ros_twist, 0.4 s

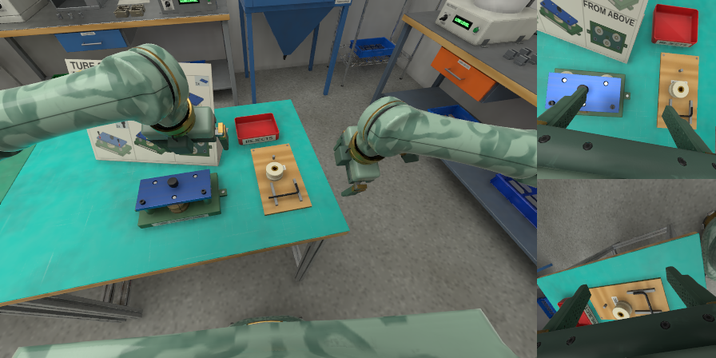R 455 -215 134, 34 0 -94, -94 -1 -34, 110. L 475 124 223, 42 1 -91, 0 -100 -1, 110. Base. Head -4 54. Camera 134 -8 555, 59 -4 -81, -7 -100 0

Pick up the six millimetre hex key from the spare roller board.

right_twist: {linear: {x: 0.000, y: 0.000, z: 0.000}, angular: {x: 0.00, y: 0.00, z: 0.00}}
right_gripper: {position: 0.110}
left_twist: {linear: {x: 0.000, y: 0.000, z: 0.000}, angular: {x: 0.00, y: 0.00, z: 0.00}}
left_gripper: {position: 0.110}
cmd_vel: {linear: {x: 0.090, y: 0.085}, angular: {z: 0.186}}
head: {pan: 0.00, tilt: 0.00}
